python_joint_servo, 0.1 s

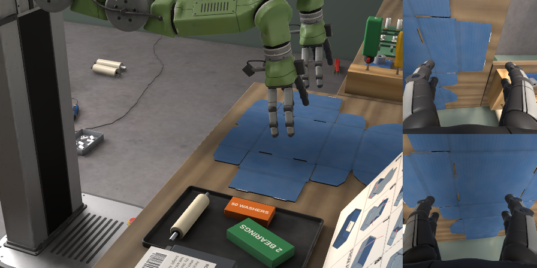R joints -11 29 37 32 33 -100 -48, 691 -67 848, 24 8 -97, -1 100 8, 126, tips 18 -74 147, 18 74 147, -18 74 147, -18 -74 147. L joints 2 29 38 31 28 -103 -61, 693 243 846, 21 8 -97, -1 100 8, 126, tips 18 74 147, 18 -74 147, -18 -74 147, -18 74 147. Torso joints 684. Base. Camera 933 -1233 1409, -33 82 -46, 93 38 1
right.servo_j([-0.197, 0.510, 0.641, 0.556, 0.571, -1.742, -0.834])
right.gripper.move(0.126)
right.move_thumb(0.018, -0.074, 0.147)
right.move_index(0.018, 0.074, 0.147)
right.move_middle(-0.018, 0.074, 0.147)
right.move_ring(-0.018, -0.074, 0.147)
left.servo_j([0.043, 0.510, 0.655, 0.536, 0.484, -1.791, -1.057])
left.gripper.move(0.126)
left.move_thumb(0.018, 0.074, 0.147)
left.move_index(0.018, -0.074, 0.147)
left.move_middle(-0.018, -0.074, 0.147)
left.move_ring(-0.018, 0.074, 0.147)
torso.move(0.684)
base.move(0.000, 0.000, 0.000)

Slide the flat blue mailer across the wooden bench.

right.servo_j([-0.194, 0.523, 0.603, 0.544, 0.561, -1.701, -0.856])
left.servo_j([0.041, 0.530, 0.608, 0.522, 0.457, -1.747, -1.074])
